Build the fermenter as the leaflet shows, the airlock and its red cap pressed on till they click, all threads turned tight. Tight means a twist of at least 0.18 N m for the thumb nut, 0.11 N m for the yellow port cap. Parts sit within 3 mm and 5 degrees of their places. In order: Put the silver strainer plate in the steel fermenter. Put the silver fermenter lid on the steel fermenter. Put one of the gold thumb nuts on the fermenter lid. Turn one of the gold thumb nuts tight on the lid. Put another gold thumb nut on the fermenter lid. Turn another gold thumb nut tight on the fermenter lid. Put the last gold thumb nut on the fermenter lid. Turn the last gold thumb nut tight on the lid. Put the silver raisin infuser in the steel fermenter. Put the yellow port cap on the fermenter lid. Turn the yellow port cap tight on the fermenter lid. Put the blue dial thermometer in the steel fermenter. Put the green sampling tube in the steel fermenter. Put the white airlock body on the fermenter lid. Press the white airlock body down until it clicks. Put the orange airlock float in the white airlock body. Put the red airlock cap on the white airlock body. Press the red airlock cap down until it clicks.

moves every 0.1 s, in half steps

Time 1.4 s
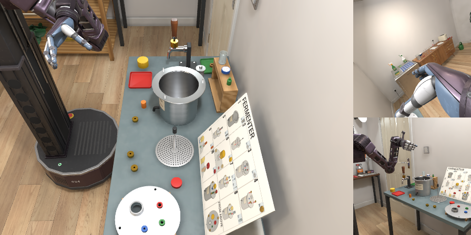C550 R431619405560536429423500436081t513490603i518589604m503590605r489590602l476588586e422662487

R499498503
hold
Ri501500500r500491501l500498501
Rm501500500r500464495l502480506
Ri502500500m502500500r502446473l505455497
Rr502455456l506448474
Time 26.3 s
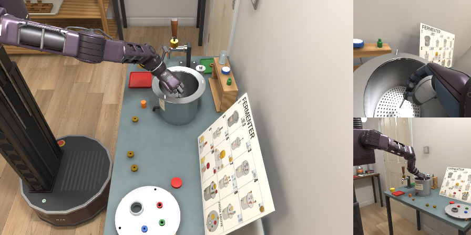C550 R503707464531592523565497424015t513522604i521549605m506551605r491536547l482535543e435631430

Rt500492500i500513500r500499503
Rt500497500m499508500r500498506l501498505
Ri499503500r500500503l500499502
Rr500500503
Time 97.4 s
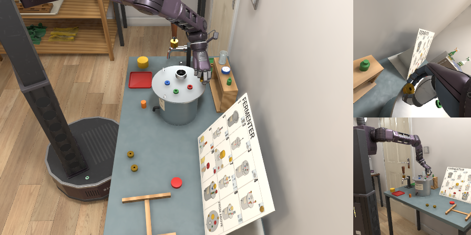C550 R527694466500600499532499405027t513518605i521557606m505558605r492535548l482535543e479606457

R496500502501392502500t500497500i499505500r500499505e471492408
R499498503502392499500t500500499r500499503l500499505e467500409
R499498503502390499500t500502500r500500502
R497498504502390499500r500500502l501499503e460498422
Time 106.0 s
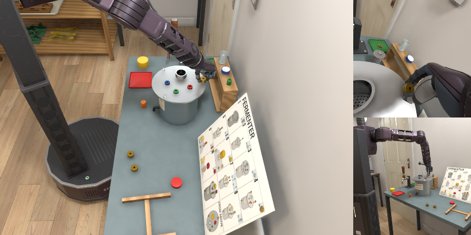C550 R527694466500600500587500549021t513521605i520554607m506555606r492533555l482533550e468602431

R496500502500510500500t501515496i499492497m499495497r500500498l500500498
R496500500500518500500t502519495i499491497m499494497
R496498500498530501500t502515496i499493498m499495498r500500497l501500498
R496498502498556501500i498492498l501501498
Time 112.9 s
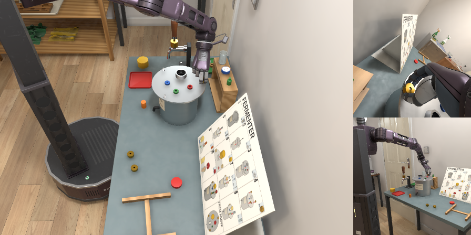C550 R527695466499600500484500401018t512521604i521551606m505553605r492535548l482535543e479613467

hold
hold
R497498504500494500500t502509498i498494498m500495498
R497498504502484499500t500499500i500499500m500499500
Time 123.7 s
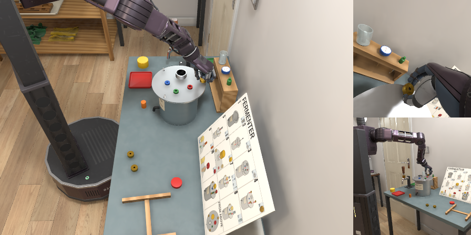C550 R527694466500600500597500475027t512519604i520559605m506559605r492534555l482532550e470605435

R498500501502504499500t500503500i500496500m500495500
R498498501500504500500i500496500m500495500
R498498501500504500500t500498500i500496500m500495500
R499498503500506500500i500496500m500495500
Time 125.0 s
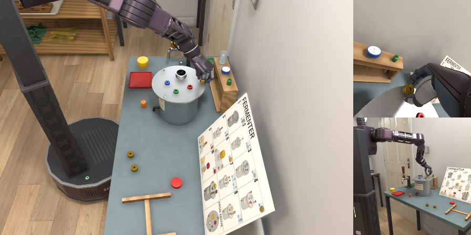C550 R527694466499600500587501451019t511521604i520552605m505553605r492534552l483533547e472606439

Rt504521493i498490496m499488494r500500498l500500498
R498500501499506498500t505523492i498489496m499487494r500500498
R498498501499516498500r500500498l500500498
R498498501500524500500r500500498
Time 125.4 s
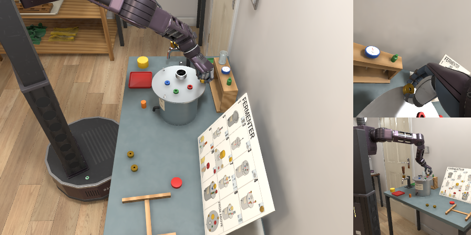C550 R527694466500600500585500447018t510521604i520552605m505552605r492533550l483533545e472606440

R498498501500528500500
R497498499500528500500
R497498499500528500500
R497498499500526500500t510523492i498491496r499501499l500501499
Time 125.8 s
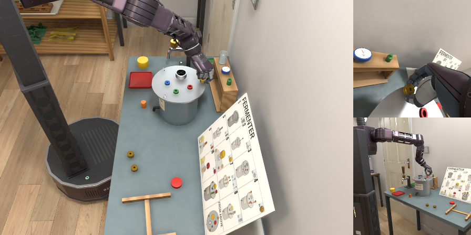C550 R527694466500600500574501433018t507521604i520551605m505553605r492533549l483533544e474607443

R496498500500520500500
R496498500500514500500
R497498499500500500500t513523492r500501499l500501500
hold
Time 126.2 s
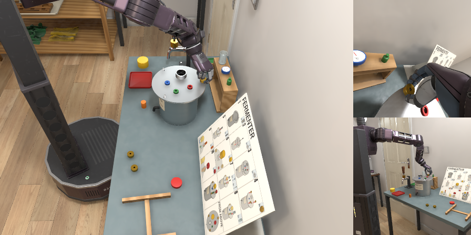C550 R528694466500600501568501427018t507521604i519551604m505553605r492534548l482534543e474608444

hold
R496498500
hold
Rt505522492i499492497m500486493r500501500l500501499
R495498498500502500500
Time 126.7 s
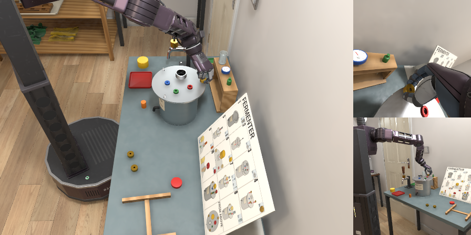C550 R528694466500600500569501428017t514522604i519551604m505553605r492535547l482535543e474608444

R493500499499506498500
R493502499
R493504499500506500500
R493504499500510500500
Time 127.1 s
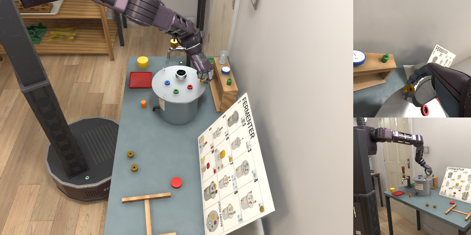C550 R527694466500600500566500425017t514522604i520551604m507553605r492536547l482535542e474608445

R495504498498516501500
R495504498498522501500
R495504498500524500500
R493504499500526500500i498493498m497485493
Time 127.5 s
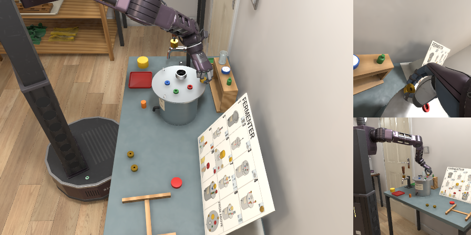C550 R528695466501600500556500417017t511522603i520550604m507554605r492536547l482535542e475609447

R493504499500526500500
R492504497499526503500
R492504497499526503500
R492504497500522500500
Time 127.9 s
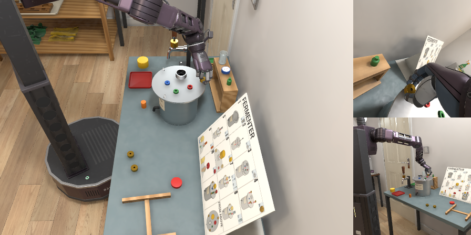C550 R528695466500600500541500409017t510522603i520549604m504554605r492536547l482535542e476611451

R490502498500516500500
R490502498500510500500e502496508
R490504498500510500500e503496510
R492502497500510500500e506498513
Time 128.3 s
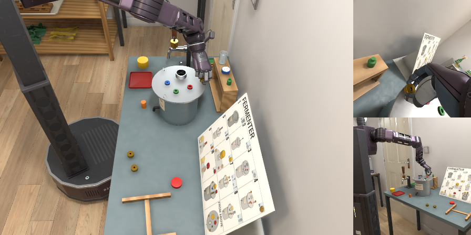C550 R527695466501600500535500406017t510522603i520550604m503553605r492536547l482535542e477610453

R493502499499510503500
R493502499499514503500
R492502497500520500500
R492502497500518500500e503502516
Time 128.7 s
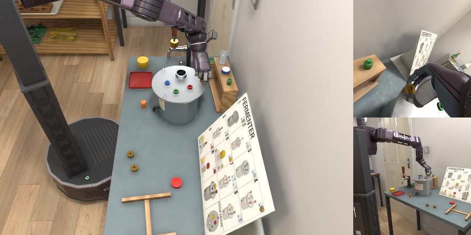C550 R528695466500600500528500404017t509523603i520550604m503554605r492536547l482535542e477610455

Rt511521493m502484492
hold
hold
hold
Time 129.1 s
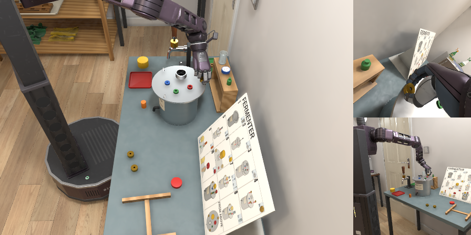C550 R527695466500600500524500403018t510522603i521551605m506554605r492536547l482535542e478610456

R496504500500506500500
R496506500500510500500i497491497
R496506502500512500500
R498506501500514500500
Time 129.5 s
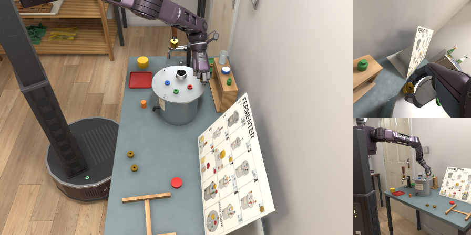C550 R527695466500600500518500402018t511522603i520553605m507552604r492536547l482535542e478611457

R498506501500516500500e506502522
R499504503500516500500
hold
Rt511522492i498489496m498486493
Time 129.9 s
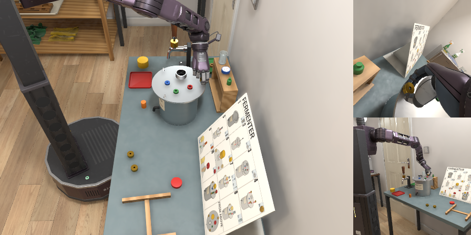C550 R526695466500600500510500401018t511522603i520552605m506552604r492536547l482535542e478610460

hold
hold
R501502502500494500500t506512497i499495498m499493497
R501500502500486500500t499500500i499500500m501500500
R501498502500480500500t500498500i500502500m501502500
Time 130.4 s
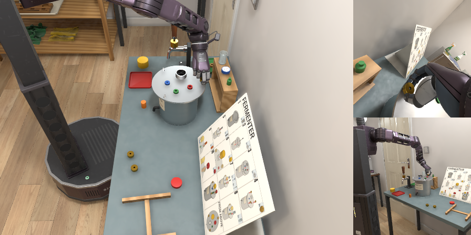C550 R527695466500600500516500401020t510521604i520553605m507553605r492536547l482535542e478610459

R499496503500480500500t500496500i500504500m501504500
R499494503499482498500t501494500i500509500m500509500r500500501l500499501
R499494503499484498500t502494500m499510500r500497503l500498504
R496496502500488500500t502498501m498507501r500499505l500499503
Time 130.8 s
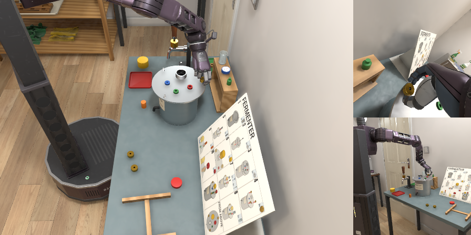C550 R527694466500600500528500404035t511515604i520562605m507562605r492534549l482534545e478608456

R496498502500492500500m499502500r500499503l501499505
R498498501500496500500r500500502
Rm500499500r500501503l500500502
Rl500500501
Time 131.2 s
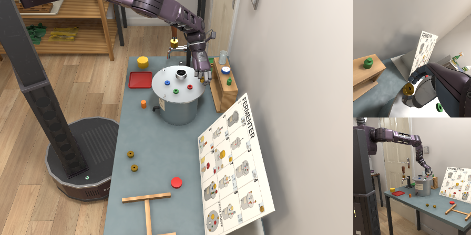C550 R527694466500600500531500405034t512516604i520563605m506563605r492534553l482534548e478608455

Rr500500503l500500501
hold
R496490500l500500501
R496476500
R498466501
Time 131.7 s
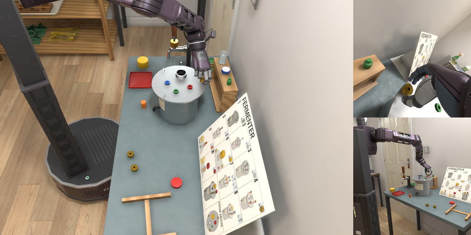C550 R527692466500600500531500405034t512516604i520563605m506563605r492534555l482533549e478606454

R498462501l500499501
R498466501
R498470501
R498480501
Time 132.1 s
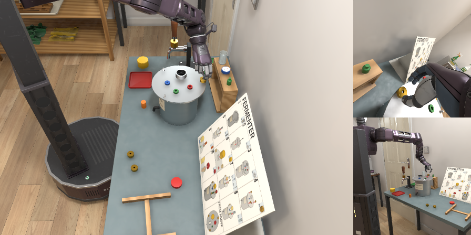C550 R527686466500600500530500405034t512516604i520563605m506563605r492534555l482533550e478603452

R496490502
hold
hold
R498498501
R496498502500498500500
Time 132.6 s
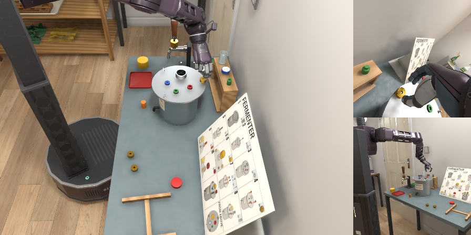C550 R527685466500600500531500405034t512516604i520563605m506563605r492534555l482533550e478602451

R491492513500484500500
R485488525500470500500
R483484533500460500500
R483486533500458500500
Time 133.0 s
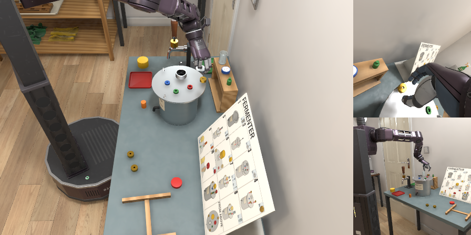C550 R525683470500600500549500413034t512516604i520563605m506563605r492534555l482533550e477600449

R483486533500458500500
R483486533500458500500
R481484534500460500500
R481484534500460500500e497482488
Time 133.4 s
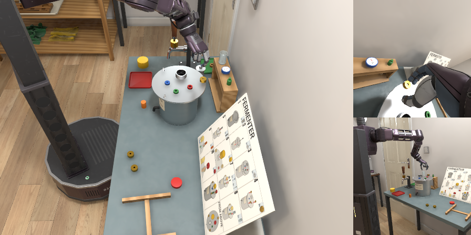C550 R522680477500600500572500430034t512516604i520563605m506563605r492534555l482533550e476597446

R481486534500458500500
R483486533500458500500
R483484533500458500500
R483484533500460500500
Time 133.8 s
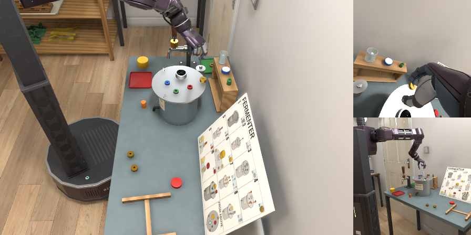C550 R518677483500600500588500453034t512516604i520563605m506563605r492534555l482533550e475595444

R483486533500460500500e490500480
R483486533500460500500e489504477
R483486533500458500500e489504477
R483484533502458499500
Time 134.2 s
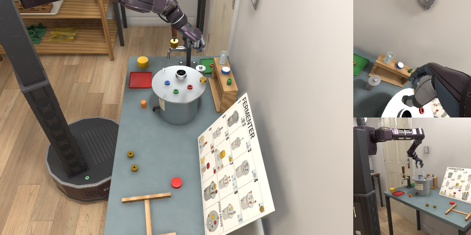C550 R516675490500600499598500480034t512516604i520563605m506563605r492534555l482533550e474595440

R483486533502458499500
R483486533500460500500e489506483
R483486533500460500500e492502484
R481486534501458502500e494496487
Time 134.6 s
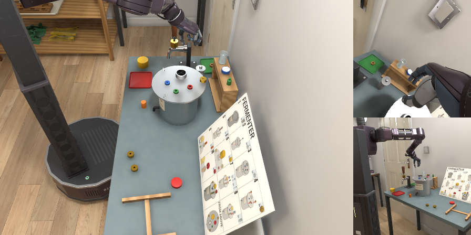C550 R512672496501600500600499508034t512516604i520563605m506563605r492534555l482533550e472595437

R483484533500458500500
R484484535500460500500
R484486535500460500500
R483486533501460502500
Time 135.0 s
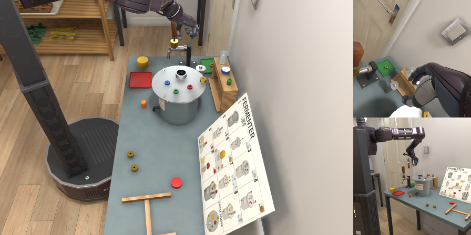C550 R509669502500600500594500535034t512516604i520563605m506563605r492534555l482533550e472593436

R483486533500458500500
R483486533500458500500
R483486533502458499500e498504496
R483484533502460499500e497510495
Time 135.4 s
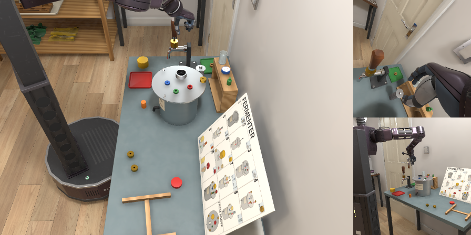C550 R506667509500600500580500560034t512516604i520563605m506563605r492534555l482533550e472592436

R484486530500464500500e500506500
R485488528500466500500
R489490523500474500500
R491492518500480500500
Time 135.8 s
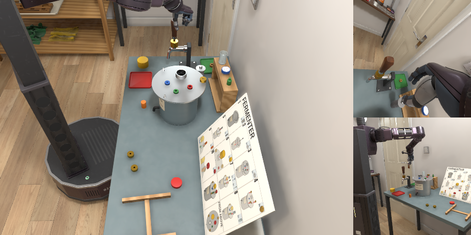C550 R504664514501600500565500576034t512516604i520563605m506563605r492534555l482533550e472592437

hold
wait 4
R496500502
hold
hold
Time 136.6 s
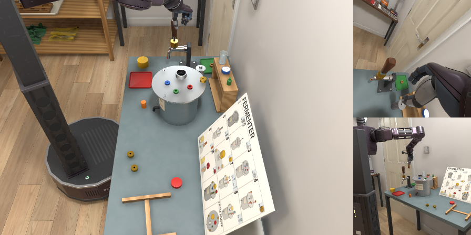C550 R504664514500600500563500578034t512516604i520563605m506563605r492534555l482533550e472592437

R498500501
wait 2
B500500498
B501500492
B502500482
B502500472
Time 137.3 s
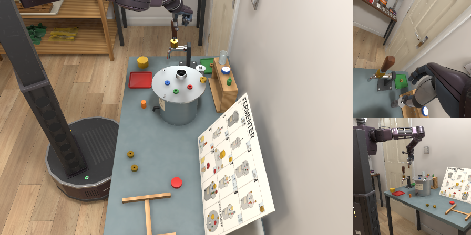C550 R504664511500600500565500576034t512516604i520563605m506563605r492534555l482533550e471592435

B503500463
B504500455
B505500446
B505500439
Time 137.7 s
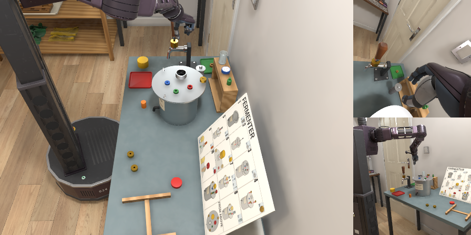C550 R506664494500600500574500567034t512516604i520563605m506563605r492534555l482533550e463592423

B506499433
B506499428
B506499424
B506500420
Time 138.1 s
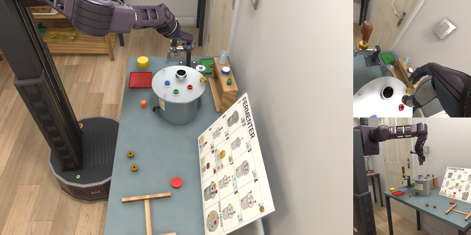C550 R504665466500600500587500550034t512516604i520563605m506563605r492534555l482533550e448592406

R497498504 B507500418
B507500416
B507499417
B507499419
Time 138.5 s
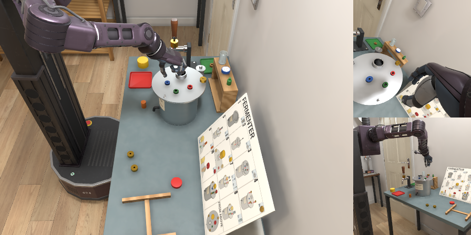C550 R496664439500600500595500530034t512516604i520563605m506563605r492534555l482533550e425592391

B507499421
B507500424
B506500429
B505500435
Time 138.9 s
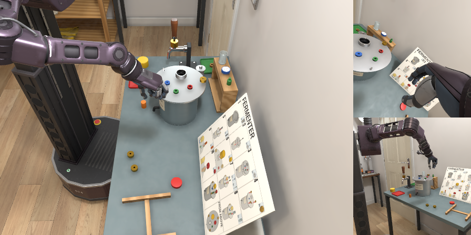C550 R480664410500600500600500505034t512516604i520563605m506563605r492534555l482533550e402592382

B505500442
B504500448
B504499456
B503499464
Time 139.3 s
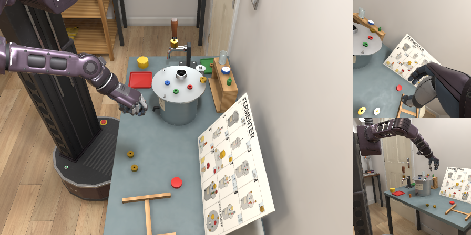C550 R466664394500600500599500489034t512516604i520563605m506563605r492534555l482533550e384592379

B502500474
B501500483
hold
hold
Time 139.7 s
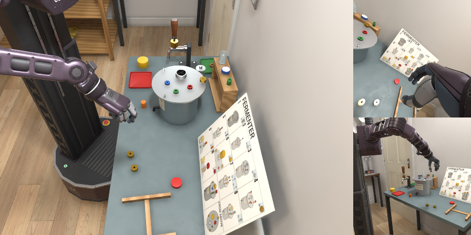C550 R460664389500600500599500483034t512516604i520563605m506563605r492534555l482533550e378592378

hold
hold
hold
hold
R499504503
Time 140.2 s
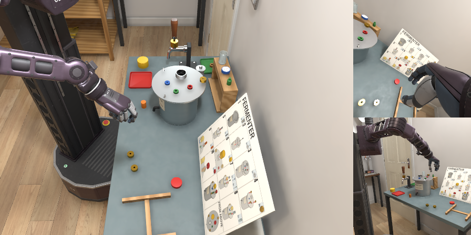C550 R460664389500600500599500484034t512516604i520563605m506563605r492534555l482533550e378592378

R499512503e500514500
R501522502e498524501
R501532502e500536500
R499540503e500540500
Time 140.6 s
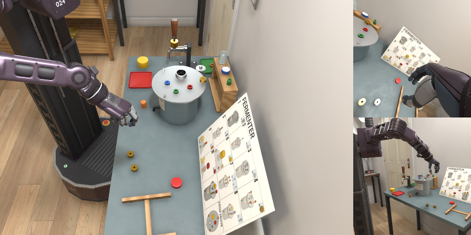C550 R460670389500600500599500484034t512516604i520563605m506563605r492534555l482533550e378596378

R499546503e500542500
R499548503e500544500
R502546504e500546500
R502546504e500548500
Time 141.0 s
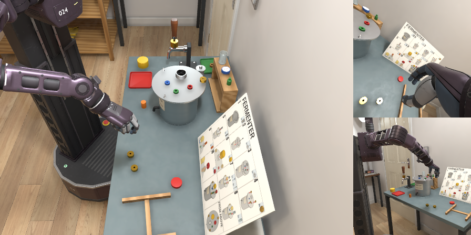C550 R460679389500600500599500484034t512516604i520563605m506563605r492534555l482533550e379605378

R499546503e498548501
R499548503e498550501
R499548503e498550501
R501548502e498550501
